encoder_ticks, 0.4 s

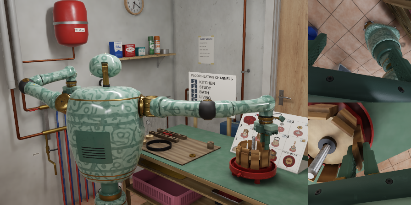R joints 87 118 -86 58 -122 109 -42, 49 -798 177, -2 -1 -100, -79 -61 2, 13. L joints 155 73 -132 117 153 -121 81, 361 376 295, 0 0 -100, 0 -100 0, 110. Torso joints 386. Base. Camera -1399 -614 714, 95 23 -21, 23 -97 -3
3042,3388,1074,2707,657,3291,1565,13,3809,2879,549,3376,3785,667,2968,110,386,0,0,2048

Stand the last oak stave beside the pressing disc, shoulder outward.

3044,3388,1071,2706,660,3286,1565,0,3809,2880,549,3376,3784,667,2968,110,386,0,0,2048
